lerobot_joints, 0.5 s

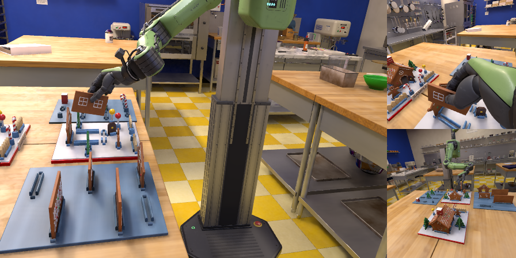R joints -2 50 87 -113 161, 302 -631 174, 13 -62 -77, -94 -32 10, 1, tips 15 39 124, 23 55 125, 8 54 125, -10 43 56. Torso joints 921. Base. Camera 1306 -520 471, -91 19 -36, 18 98 8
{"j1.pos": -2.4, "j2.pos": 50.2, "j3.pos": 86.8, "j4.pos": -112.7, "j5.pos": 161.4, "grip.pos": 1, "thumb_x.pos": 15.1, "thumb_y.pos": 38.7, "thumb_z.pos": 124.2, "index_x.pos": 23.1, "index_y.pos": 55.0, "index_z.pos": 125.2, "middle_x.pos": 7.7, "middle_y.pos": 53.8, "middle_z.pos": 125.3, "ring_x.pos": -9.9, "ring_y.pos": 42.9, "ring_z.pos": 55.6, "t1.pos": 920.6, "forward.pos": 0.0, "left.pos": 0.0, "turn_left.pos": 0.0}

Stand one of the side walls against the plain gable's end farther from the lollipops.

{"j1.pos": 12.1, "j2.pos": 44.0, "j3.pos": 60.8, "j4.pos": -107.0, "j5.pos": 156.9, "grip.pos": 0, "thumb_x.pos": 15.1, "thumb_y.pos": 57.7, "thumb_z.pos": 117.2, "index_x.pos": 22.1, "index_y.pos": 47.0, "index_z.pos": 122.2, "middle_x.pos": 5.6, "middle_y.pos": 42.1, "middle_z.pos": 119.3, "ring_x.pos": -9.9, "ring_y.pos": 43.0, "ring_z.pos": 55.5, "t1.pos": 920.7, "forward.pos": 0.0, "left.pos": 0.0, "turn_left.pos": 0.0}
